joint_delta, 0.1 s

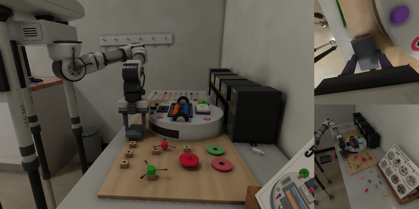R joints -57 100 96 142 88 79 2, 532 -69 45, 0 0 -100, 100 7 0, 57. Torso joints 639. Base. Camera 720 -696 339, -15 95 -29, 99 15 -2

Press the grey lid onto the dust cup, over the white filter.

R485527422494421528519490 B500500500
